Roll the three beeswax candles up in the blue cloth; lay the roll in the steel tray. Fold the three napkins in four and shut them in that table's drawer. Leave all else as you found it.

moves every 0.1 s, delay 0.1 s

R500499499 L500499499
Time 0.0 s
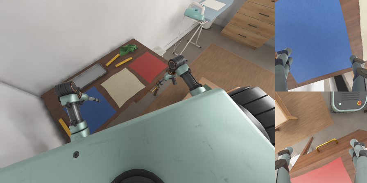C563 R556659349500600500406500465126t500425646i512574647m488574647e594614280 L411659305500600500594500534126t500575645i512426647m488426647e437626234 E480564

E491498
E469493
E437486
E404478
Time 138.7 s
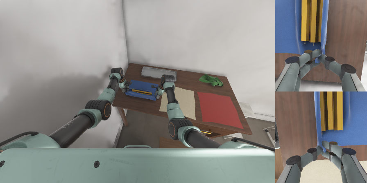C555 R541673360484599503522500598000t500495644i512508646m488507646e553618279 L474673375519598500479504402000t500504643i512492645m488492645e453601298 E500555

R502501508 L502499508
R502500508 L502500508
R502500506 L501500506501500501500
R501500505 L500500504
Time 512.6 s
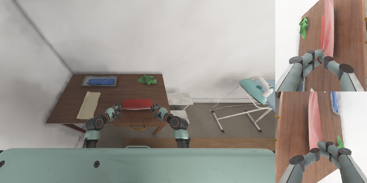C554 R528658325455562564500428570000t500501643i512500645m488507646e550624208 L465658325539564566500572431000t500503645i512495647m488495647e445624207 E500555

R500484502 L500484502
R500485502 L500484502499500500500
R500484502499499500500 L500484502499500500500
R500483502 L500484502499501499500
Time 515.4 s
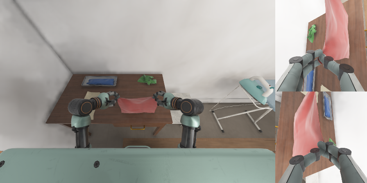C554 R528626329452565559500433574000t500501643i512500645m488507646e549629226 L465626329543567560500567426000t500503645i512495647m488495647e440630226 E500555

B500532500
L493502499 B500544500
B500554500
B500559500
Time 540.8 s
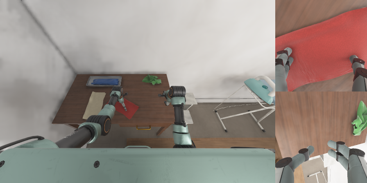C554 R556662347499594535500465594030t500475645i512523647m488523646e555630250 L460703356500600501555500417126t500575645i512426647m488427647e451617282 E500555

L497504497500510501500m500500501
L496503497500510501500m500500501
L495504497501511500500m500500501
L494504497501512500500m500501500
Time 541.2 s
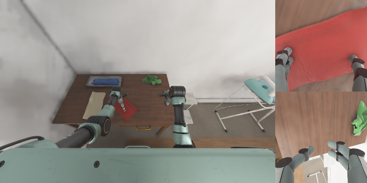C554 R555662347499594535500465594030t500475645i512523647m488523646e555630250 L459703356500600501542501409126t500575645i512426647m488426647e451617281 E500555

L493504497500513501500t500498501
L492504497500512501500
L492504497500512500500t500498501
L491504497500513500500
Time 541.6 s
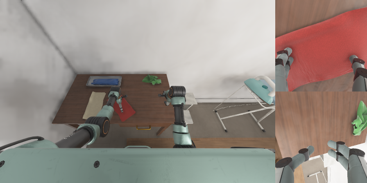C554 R555662347499594535500465594030t500475645i512523647m488523646e555630250 L456703355500600501524501403126t500575645i512426647m488427647e449618281 E500555

L490504497500513500500m500499500
L489504497501512500500
L488503497501512500500
L488504497500512501500t500498501
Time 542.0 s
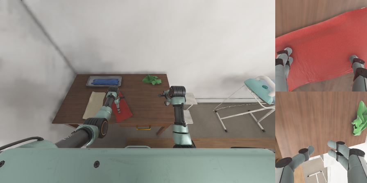C554 R555662347499594535500465594030t500475645i512523647m488523646e555630250 L451703355500600501506501400126t500575645i512426647m488425647e447619279 E500555

L488504497500512501500
L488504497500511500500
L488504497501511500500m500501500
L488504497501511500500
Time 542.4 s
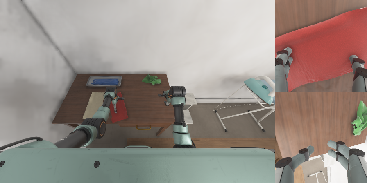C554 R555662347499594535500465594030t500475645i512523647m488523646e555630250 L447703354500600501489501401126t500575645i512426647m488426647e444620279 E500555

L488504497500510500500
L488504497500509500500
L489503497501509500500
L490503497501509500500m500501500
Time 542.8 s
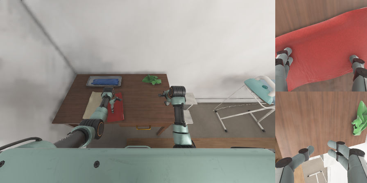C554 R556662347499594535500465594030t500475645i512523647m488523646e555630250 L443703354500600501476501403126t500575645i512426647m488426646e442620278 E500555

L491504497500508500500
L492504497500507500500
L493503497501506500500
L495503498501504500500
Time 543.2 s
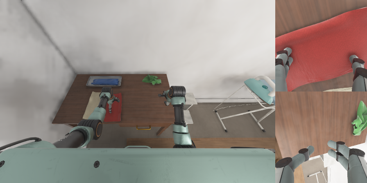C554 R556662347499594535500465594030t500475645i512523647m488523646e555630250 L440703353500600501467501406126t500575646i512426646m488426646e440620278 E500555

hold
hold
R500503499499500500500t500498500i500503500m500503500 L499498498
R500504500498500500500t500489500i500511500m500511500 L499493498
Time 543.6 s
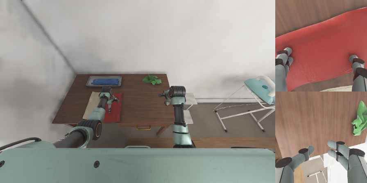C554 R556662347499594534500466594031t500475645i512523647m488524647e555630250 L440702353500600500467501406126t500574646i512426647m488426646e440621277 E500555

R499505500498500500500t500481500i500519500m500519500 L500490499
R499506499498500500500t500475500i500525500m500525500 L500488499t500497499i500504500m500505500
R500507499497500500500t500473500i500527500m500527500 L501490496501500500500t500489499i500512500m500513500
R500507500497500500500t500474500i500526500m500525500 L500492493502498500500i500512500m500512500
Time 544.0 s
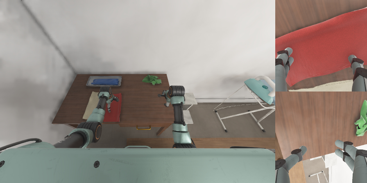C555 R555664347499595530500470595082t500450646i512548647m488549647e555629252 L440698353500600502466502406120t500569646i512431647m488432647e440622274 E500555

R500507501496500500500t500478500i500526499m500525499 L500492491503497500500t500490500i500511500m500512500
R500507501496500500500 L500491490503497499500t500493500i500511500m500512500
R500508500496500500500i500509499 L500490489504497499500t500494500i500511500m500512500
R500508500496500500500t500494499 L499488488504496500500t500495500i500510500m500505500
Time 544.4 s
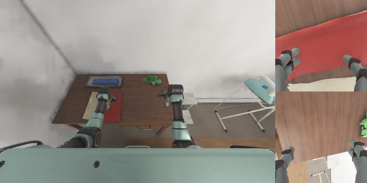C555 R555667348499597525500475597126t500428646i512574646m488573646e555629255 L440693349501600507471507405094t500558646i512446647m488448647e440626266 E500555

R500508500496500500500t500497499 L499487486504495499500t500494500i500504500m500504500
R499509500496500500500 L499486486505495499500t500493500i500503500
R499508500496500500500 L499485486505496499500t500500501i500503500m500505500
R499508500496500500500 L499485485505496499500t500500499i500502500m500501500
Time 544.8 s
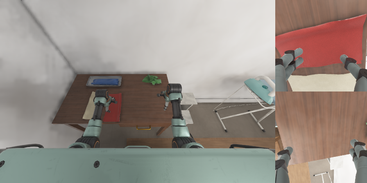C554 R555671348499598517500483598126t500425645i512574647m488574646e555628259 L440685342502599515479515404084t500553646i512452647m488453647e439629255 E500555

R500508500496500500500 L499485485505495499500t500499500i500500499
R500507500495500500500 L498484485505495499500t500492500i500505500m500505500
R500507500495500500500 L498484485504495499500t500496500i500500499m500499500
R500507500496500500500 L498484485504495499500i500499500m500499500
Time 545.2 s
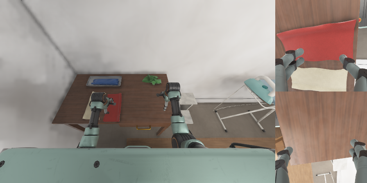C554 R555674348499599511500489599126t500425645i512574647m488574646e556627263 L439679337502598522485522403077t500548646i512454647m488454647e438630245 E500555

R500507500497500500500 L498485485505495499500
R500507500496500500500 L498485485505495499500
R499506500496500500500 L498485486504496500500
R499505500497500500500 L498486487504496500500
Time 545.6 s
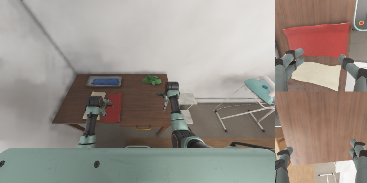C554 R555677349499600504500496600126t500425645i512574647m488574646e556626266 L438671330501596529493529405079t500549646i512452647m488452647e436631236 E500555

R500505500498500500500 L498488489504496499500
R500504500498500500500 L498489489503496499500
R500504500498500500500 L498490490503497500500
R500504499498500500500 L499492492502498500500
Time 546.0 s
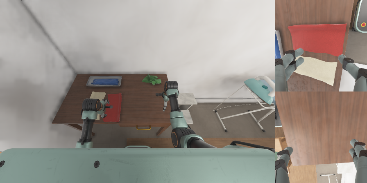C554 R555679349500600501500499600126t500425645i512574647m488574646e556625268 L437665326500594534499534406079t500549646i512452647m488452647e435630229 E500555

R500502499 L499496496
L500500498
hold
hold
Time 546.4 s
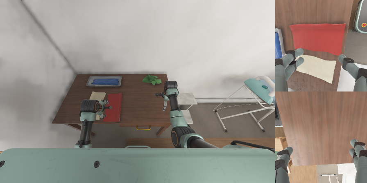C554 R555679349500600500500500600126t500425645i512574647m488574646e556625269 L437665326500594534499534406079t500549646i512452647m488452647e435630228 E500555

L500501499501500500500
hold
L500500499
R499500499
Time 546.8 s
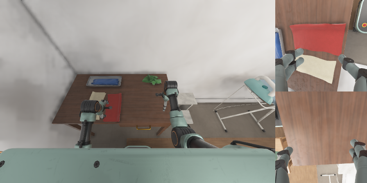C554 R555679349500600500500500600126t500425645i512574647m488574646e556625269 L437665326500594535499535406079t500549646i512452647m488452647e434630228 E500555

hold
hold
hold
B503501500
B511505500
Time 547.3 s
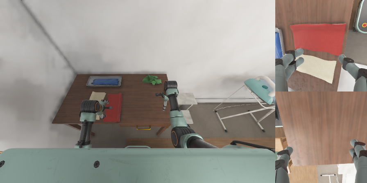C554 R554679349500600500500500600126t500425645i512574647m488574646e555625269 L437665326500594535499535406079t500549646i512452647m488452647e434630228 E500555

B523510500
B535515500
B545519500
B552521501
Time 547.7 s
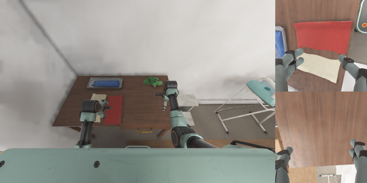C554 R555678350500600501500499600126t500425645i512574647m488574646e556624274 L437664327500593536499536407079t500549646i512452647m488452647e435630233 E500555

B557522501
B558524500
L514497499500500501500 B554523499
B549522500
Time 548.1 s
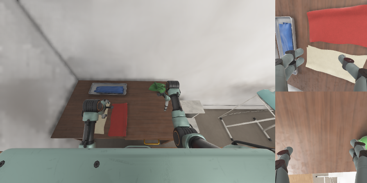C555 R561678348500600500500500600126t500425645i512574647m488574646e565624271 L443664325500594535499535406079t500549646i512452647m488452647e447630231 E500555

B542519501
L501502499 B534515500
R501500498500500500500 B523511500
R502499495 B511505500
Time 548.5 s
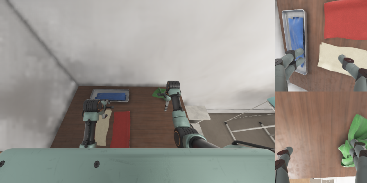C555 R559679346500600499500501600126t500425645i512574647m488574646e563624263 L442664323500594534499534406079t500549646i512452647m488452647e445629222 E500555

hold
hold
hold
hold
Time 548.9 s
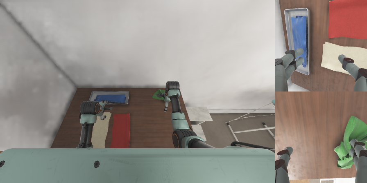C555 R557677345500600500500500600126t500425645i512574647m488574646e560625264 L439663322500594535499535406079t500549646i512452647m488452647e440629223 E500555

hold
hold
hold
hold
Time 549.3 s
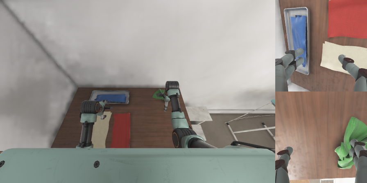C555 R557678345500600500500500600126t500425645i512574647m488574646e560624263 L440664322500594534499534406079t500549646i512452647m488452647e440629222 E500555

hold
R497502500500500501500 L501499497
R494506505500500503500
R491508508499500504500
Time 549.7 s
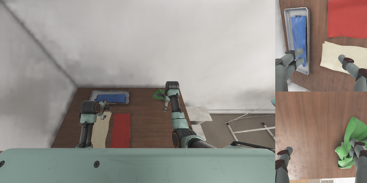C555 R556678347499600500500500600126t500425645i512574647m488574646e560624266 L439663323500594535499535406079t500549646i512452647m488452647e440629224 E500555

R490509508499500504500
R489509507500500504500
R489509506500500504500 L502500498
R489509507499500504500
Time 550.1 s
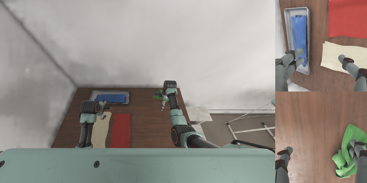C555 R551682350493600499500501600126t500425645i512574647m488574646e558622269 L439663322500594535499535406079t500549646i512452647m488452647e440629223 E500555

R489510507499500504500
R490510507500500505500
R491511507500500505500
R494510505499500505500
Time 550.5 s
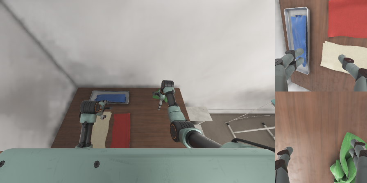C555 R545687354486599497499503600126t500425645i512574647m488574646e558619274 L439664323500594535499535406079t500549646i512452647m488452647e440629223 E500555

R495510503499500505500
R496510502500500503500
R497511501
R497512501
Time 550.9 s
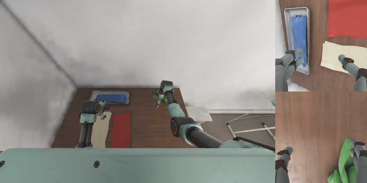C555 R542692356481598496499504600126t500425645i512574647m488574646e558617278 L439663323500594535499535406079t500549646i512452647m488452647e440629223 E500555

R498513500
R499511500
R499511499
R499509498
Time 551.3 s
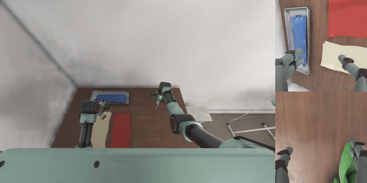C555 R542697357481598496499504600126t500425645i512574647m488574646e558614282 L439663322500594535499535406079t500549646i512452647m488452647e440629223 E500555

R499507498
hold
hold
R501499497
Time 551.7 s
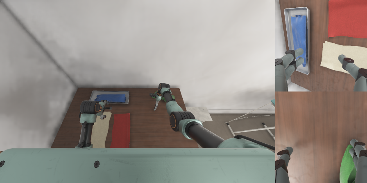C555 R541700357481598496499504600126t500425645i512574647m488574646e558613283 L439663322500594535499535406079t500549646i512452647m488452647e440629223 E500555

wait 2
R501499497
R501500497
R501501496
R501501496
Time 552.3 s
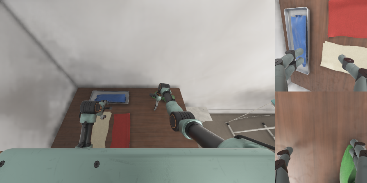C555 R541700357481598496499504600126t500425645i512574647m488574646e558613283 L439663322500594535499535406079t500549646i512452647m488452647e440629223 E500555

R500502496
R500501497
R501501497
R501501496m500500501
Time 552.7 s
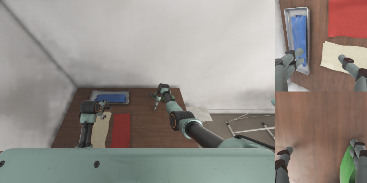C555 R540701358481598497499503600126t500425645i512574647m488574646e557613284 L439663323500594535499535406079t500549646i512452647m488452647e440629223 E500555

R501501495
R501501494
R502501493m500498501
R502501492m500497501
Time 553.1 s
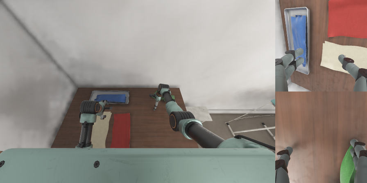C555 R540701357481598497499503600126t500425645i512574647m488577646e557614283 L439664323500594535499535406079t500549646i512452647m488452647e440629223 E500555

R502501490
R502501488m500495502
R502501487
R502502487m500494502
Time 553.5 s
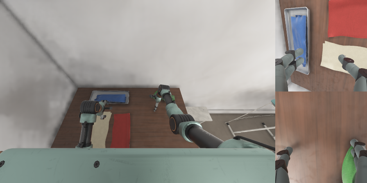C555 R541701355481598497499503600126t500425645i512574647m488577646e557617278 L439663323500594535499535406079t500549646i512452647m488452647e440629223 E500555

R503502486m500494502
R503502485m500493502
R503503484m500493503
R503503483
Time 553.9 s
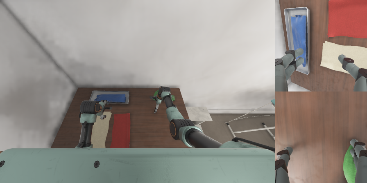C555 R541701350481598498499502600126t500425645i512574647m488575646e557620273 L439663323500594535499535406079t500549646i512452647m488452647e440629223 E500555

R503503481
R503503481
R503503480m500492503
R504503480498501501500
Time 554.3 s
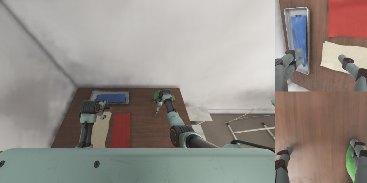C555 R542701344481598498499502600126t500425645i512574647m488576646e558624265 L439663323500594535499535406079t500549646i512452647m488452647e440629223 E500555

R504503480m500492503
R504503479m500492503
R504503478498500500500m500492503
R504504478
